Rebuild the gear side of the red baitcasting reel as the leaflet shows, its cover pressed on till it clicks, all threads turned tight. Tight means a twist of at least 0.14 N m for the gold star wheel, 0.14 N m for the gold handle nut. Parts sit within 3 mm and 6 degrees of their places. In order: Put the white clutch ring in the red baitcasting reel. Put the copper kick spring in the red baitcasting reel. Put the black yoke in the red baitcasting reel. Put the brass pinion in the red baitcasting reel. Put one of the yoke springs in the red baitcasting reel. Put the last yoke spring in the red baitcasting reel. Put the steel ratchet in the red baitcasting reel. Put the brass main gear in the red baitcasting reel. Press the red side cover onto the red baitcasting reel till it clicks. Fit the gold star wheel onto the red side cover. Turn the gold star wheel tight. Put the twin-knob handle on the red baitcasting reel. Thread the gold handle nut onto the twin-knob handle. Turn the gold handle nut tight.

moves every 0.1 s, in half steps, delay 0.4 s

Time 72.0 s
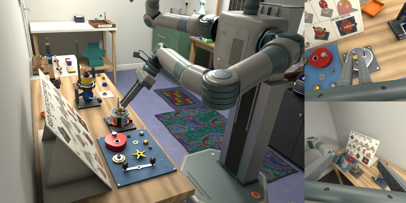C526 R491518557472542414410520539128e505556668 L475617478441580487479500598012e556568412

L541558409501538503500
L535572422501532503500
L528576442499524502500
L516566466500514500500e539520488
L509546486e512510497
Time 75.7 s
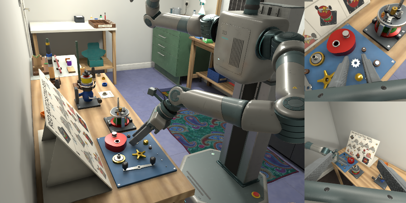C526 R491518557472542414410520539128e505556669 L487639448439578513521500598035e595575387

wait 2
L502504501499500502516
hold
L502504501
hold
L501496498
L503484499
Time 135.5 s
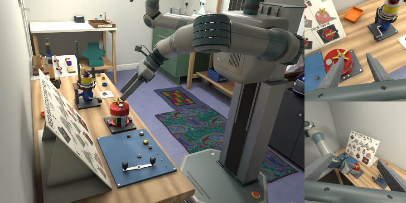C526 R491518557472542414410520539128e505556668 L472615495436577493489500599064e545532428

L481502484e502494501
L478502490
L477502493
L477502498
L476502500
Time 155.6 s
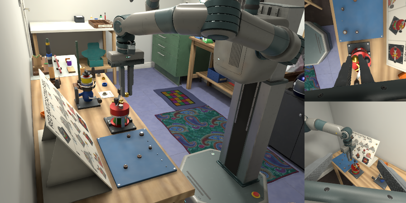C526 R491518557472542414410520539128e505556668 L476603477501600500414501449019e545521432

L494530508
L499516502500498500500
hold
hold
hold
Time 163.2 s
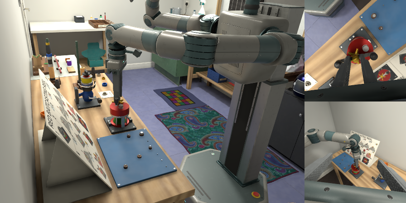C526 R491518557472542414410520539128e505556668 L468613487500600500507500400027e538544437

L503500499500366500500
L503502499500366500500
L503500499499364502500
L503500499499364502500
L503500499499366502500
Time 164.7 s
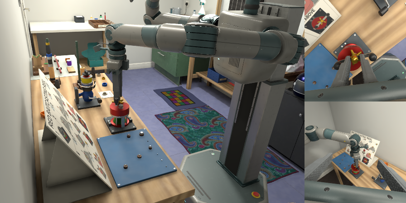C526 R491518557472542414410520539128e505556668 L468613486500600500484500599027e538536438

L503502499500366500500
L503500499500366500500
L503500499500366500500
L503500499500366500500
L503500499500372500500
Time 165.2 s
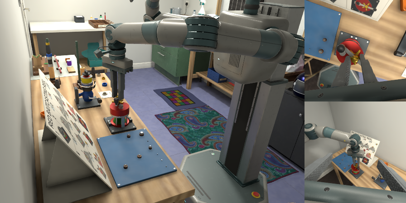C526 R491518557472542414410520539128e505556668 L468613487500600500411500545027e538533439

L503500499500412500500
L503500499500456500500
hold
hold
hold
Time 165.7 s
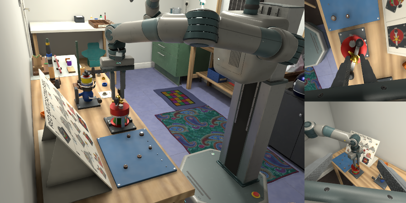C526 R491518557472542414410520539128e505556668 L468613487500600500414500448027e538529441

L503500499500500500473
hold
hold
hold
L503500499500524500500
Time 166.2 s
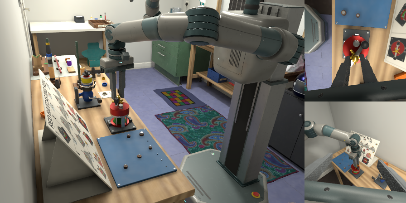C526 R491518557472542414410520539128e505556668 L468613487501600500421501439024e538529441

L503500499500566500500
L503500499500602500500
L503500499500620500500
L503500499500624500500
L503502499502626501500
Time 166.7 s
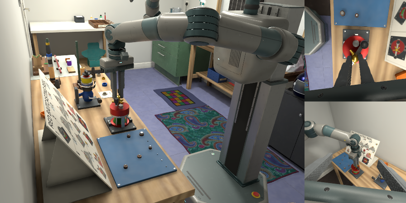C526 R491518557472542414410520539128e505556668 L468613487501600500409501459018e538530441

L501502498502628501500e500514496
L501502498502628501500
L500502500500626500500
L500502500499626502500
L500502500502626501500
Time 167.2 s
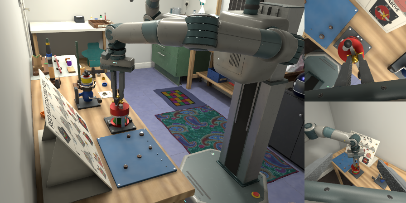C526 R491518557472542414410520539128e505556668 L469613487501600500410501544018e538534439

L500502500502628501500
L500502500502628501500
L499502502501626503500
L499502502502626501500
L499502502502626501500
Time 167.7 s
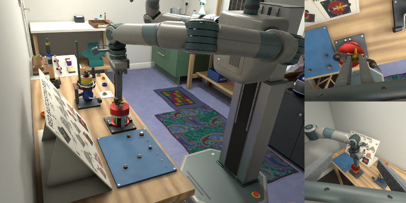C526 R491518557472542414410520539128e505556668 L469613486501600499486501599018e538537438

L498502504502628501500
L498502504502628501500
L500502504502628501500
L500502504502626501500
L500502504503626499500e499506502
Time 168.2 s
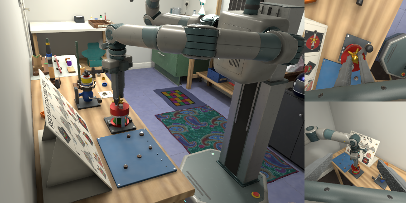C526 R491518557472542414410520539128e505556668 L469613486500600499575501566018e538540437

L502502505503626499500
L502502505503628499500
L502502505503628499500
L502502505503628499500
L503502504500628500500
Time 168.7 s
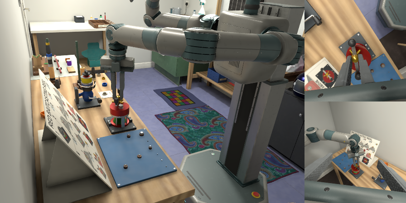C526 R491518557472542414410520539128e505556669 L469613486500600499597500475018e538542437

L503502504500628500500
L505502504500626500500
L505502504500626500500
L505502503500626500500
L504502502501604498500
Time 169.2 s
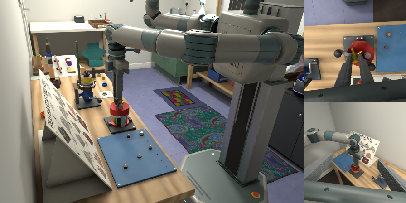C526 R491518557472542414410520539128e505556669 L468613486500600500532500405018e538544436

L504502502501562498500
hold
hold
hold
L504502502502500501510
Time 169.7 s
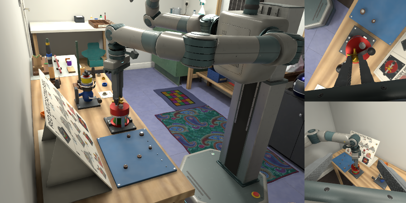C526 R491518557472542414410520539128e505556669 L468614486500600500451500413018e537546437

L504502502502500501508
L503502499500492500500
L504500497500456500500
L503500499500416500500
L503500499500386500500e502488501
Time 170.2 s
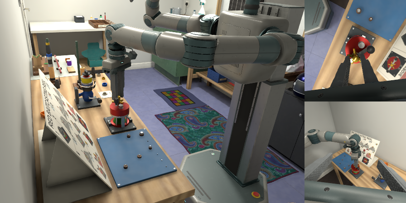C526 R491518557472542414410520539128e505556668 L468614487500600500449500414028e538546437

L503500499500376500500
L503500499500374500500
L503500499500374500500
L503500499500374500500
L503500499500372500500
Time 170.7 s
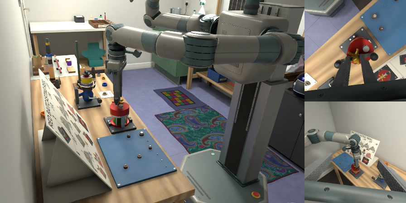C526 R491518557472542414410520539128e505556669 L468614487500600500508500400026e538544437

L503500499500372500500
L503502499499374502500
L503502499499374502500
L503502499500374500500e500488504
L503500499500374500500
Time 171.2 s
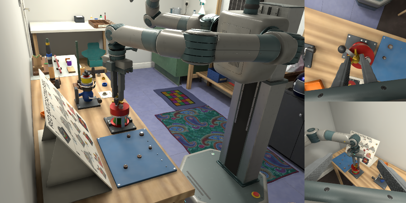C526 R491518557472542414410520539128e505556669 L468614487500600500588500452026e538543437

L503500499500374500500
L503500499499374502500
L503500499501372503500
L503500499502372501500
L504500497500374500500
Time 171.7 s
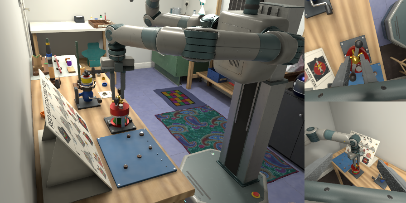C526 R491518557472542414410520539128e505556668 L468614487500600500589500545026e538541437

L503502499500374500500
L503500499500374500500e498482508
L503500499500372500500
L503500499500374500500
L503502499500374500500
